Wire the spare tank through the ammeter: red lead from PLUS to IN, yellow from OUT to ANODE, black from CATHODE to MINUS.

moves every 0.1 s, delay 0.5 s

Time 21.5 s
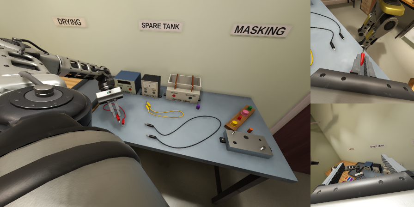C542 R531480290459507591590514540110e605523219 L457604342539564434414500449011e411529322 E550542

L500500517500481500500
L500500517500481500500
L500500517500481500500
L500499517500482500500e493500490
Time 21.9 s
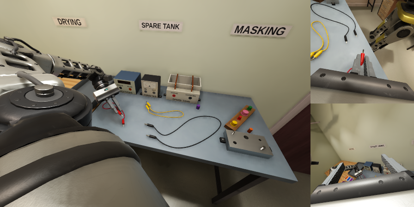C542 R531480290459507591590514540110e605523219 L457604349556564447431500427011e410528320 E550542

L500499517500482500500
L500500516500481500500
L500500517501481500500
L499500517501481500500
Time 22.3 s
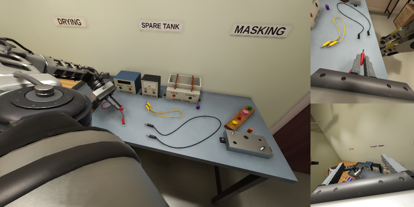C542 R531480290459507591590514540110e605523219 L457604356569564466455500411011e407527317 E550542

L499500517500481500500
L499500517500481500500
L499500517500481500500
L499500517500481500500
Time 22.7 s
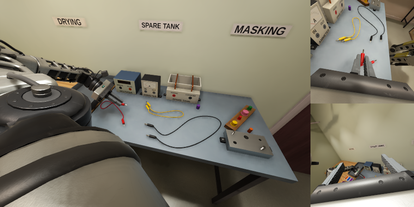C542 R531480290459507591591514540110e605523219 L457603364576564486482500402011e405527313 E550542

L499500517500481500500
L499500517500482500500
L500500517500482500500
L499500517500481500500
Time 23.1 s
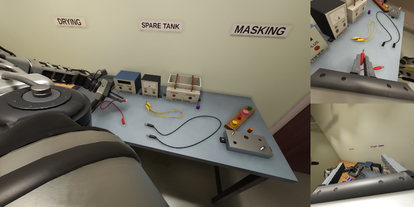C542 R531480290459507591590514540110e605523219 L456603371576564509511500401011e402526310 E550542

L499501517500481500500
L499502517501481500500
L500504516501481500500
L500505516500481500500
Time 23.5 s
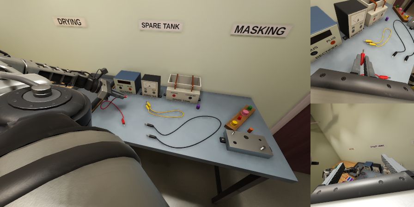C542 R531480290459507591590514540110e605523220 L456603379571564529538500408011e401525307 E550542

L500506516500482500500
L500507515500482500500
L500509513500481500500
L501510513500481500500
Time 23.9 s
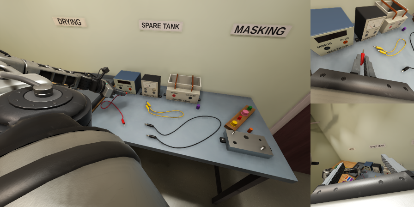C542 R531480290459507591590514540110e605523220 L456604386560564549563500422011e401524307 E550542

L501511512500481500500
L500512510500482500500
L500510507500486500500
L500506504500491500500
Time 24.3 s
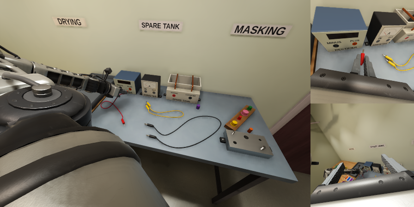C542 R531480290459507591591514540110e605523219 L455607394542564565584500446011e403527311 E550542

L500503502500495501500
hold
L500500500500500500500
hold
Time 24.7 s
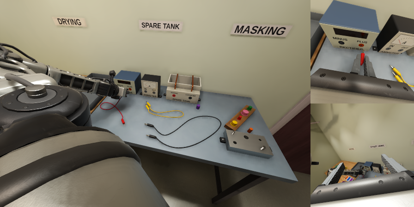C542 R531480290459507591591514540110e605523219 L456611398525564573595500468011e406530316 E550542

hold
hold
hold
L501500505
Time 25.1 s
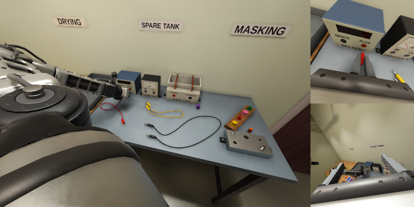C542 R531480290459507591591514540110e605523219 L456613399517564575597500477011e408531319 E550542

L501501509
L502501510
L501500508
L502500508
L502500508
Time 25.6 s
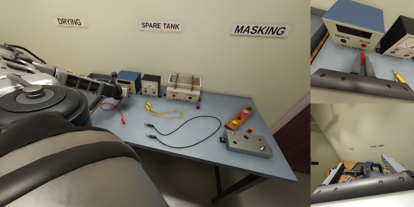C542 R531480290459507591591514540110e605523220 L456613400518564575597500477011e408531318 E550542

L502500505
L501499503
hold
hold
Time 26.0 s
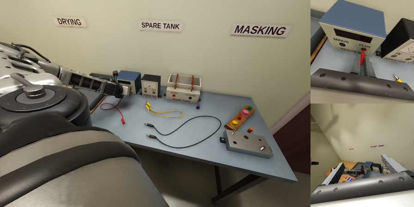C542 R531480290459507591591514540110e605523220 L457613404518564575597500477011e411532321 E550542

L502499507
L503499513
L503499514
L503499513
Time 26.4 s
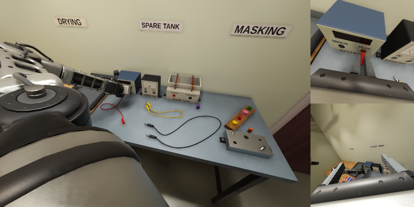C542 R531480290459507591591514540110e605523220 L457613405518564575597500477011e411532322 E550542

L503499512
hold
hold
L501499506
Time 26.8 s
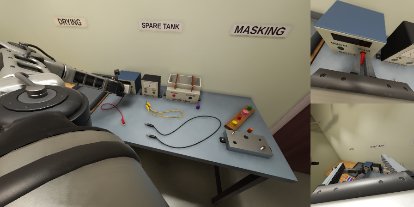C542 R531480290459507591591514540110e605523220 L457613407518565574597500477011e412532324 E550542

L500499501
L500499500
L500499499
hold
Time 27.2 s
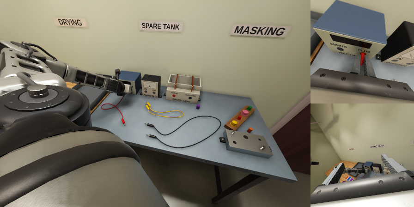C542 R531480290459507591591514540110e605523220 L458613408518565574597500476011e413532325 E550542

hold
L500499499500500500515
hold
hold
